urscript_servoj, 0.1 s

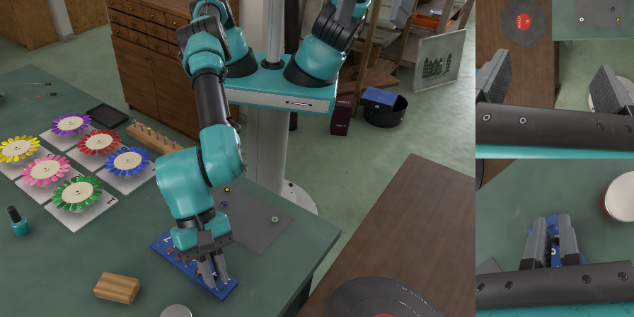R joints -18 79 32 -3 41 153, 916 60 46, 46 41 -79, 67 -74 0, 13. L joints -16 6 108 -31 37 172, 588 252 402, 59 -13 -80, -53 -81 -26, 94. Camera 1280 195 644, -74 -19 -65, -24 97 0
servoj([-0.3150, 1.3800, 0.5550, -0.0488, 0.7159, 2.6671]) # right
rq_move(220) # right
servoj([-0.2797, 0.1010, 1.8861, -0.5456, 0.6412, 3.0038]) # left
rq_move(0) # left

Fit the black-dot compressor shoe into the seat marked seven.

servoj([-0.2827, 1.2573, 0.7929, -0.0292, 0.6012, 2.6266]) # right
rq_move(225) # right
